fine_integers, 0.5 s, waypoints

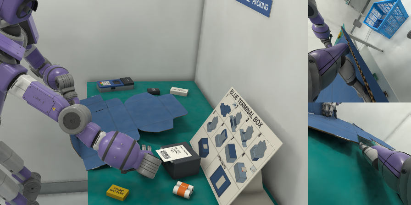R 553 -271 784, 5 34 -94, 12 93 34, 28, tips 55 104 74, 26 141 101, 4 153 102, -18 145 98. L 324 26 811, 39 -1 -92, 0 100 -1, 96, tips 15 36 106, 21 -130 107, 4 -130 108, -13 -131 104. Base. Camera 337 -1369 1646, 20 87 -45, 98 -19 6
55347,-27051,78396,2015,30631,5372,2813,5530,10379,7413,2604,14056,10067,426,15329,10201,-1804,14491,9754,32411,2620,81069,-8,27359,-122,9600,1529,3634,10633,2123,-12986,10718,358,-12997,10792,-1275,-13106,10419,0,0,0

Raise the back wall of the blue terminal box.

55088,-24237,78251,1840,30610,5526,2912,5547,10351,7500,2631,14342,9691,410,15293,10236,-1785,14450,9694,32401,2642,81055,68,27442,-115,9600,1576,3614,10659,2222,-12888,10728,367,-13044,10833,-1260,-13039,10498,-68,-1,2
